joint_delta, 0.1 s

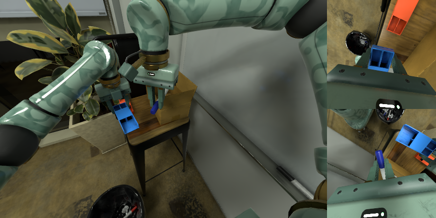R joints 143 29 -107 105 -89 101 -101, 480 -102 983, -2 1 -100, 65 76 -1, 17. L joints 96 3 -60 66 121 -143 -57, 619 23 885, 3 1 -100, 21 -98 0, 55. Torso joints 169. Base. Head -21 43. Camera 225 -29 1205, 68 -26 -68, -35 -94 0

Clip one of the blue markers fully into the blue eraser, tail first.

R495488534562509485359491 L500500500500500500500489 B500500500
